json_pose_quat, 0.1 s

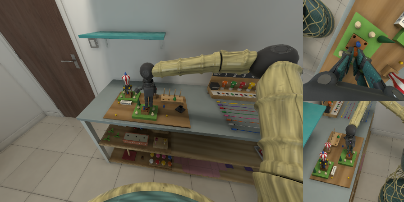R 667 27 106, 0 0 -100, 99 14 0, 11. Camera 136 1 554, 78 1 -62, 1 -100 0
{"arm": {"position": [0.667, 0.027, 0.106], "rotation": [0.001, 0.656, 0.755, -0.001], "gripper": 0.011}}

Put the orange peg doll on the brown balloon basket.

{"arm": {"position": [0.667, 0.026, 0.103], "gripper": 0.000}}
